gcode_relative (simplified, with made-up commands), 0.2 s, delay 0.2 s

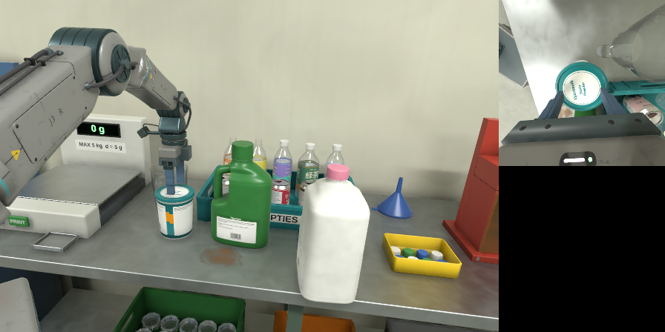R 543 478 152, 0 -1 -100, 69 72 -1, 70. Camera 176 -332 527, 57 75 -34, 80 -60 4

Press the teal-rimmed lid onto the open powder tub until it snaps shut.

G91 G1 X-0.3 Y-0.1 Z-6.4 A0.0 B0.0 C0.0 S60.3
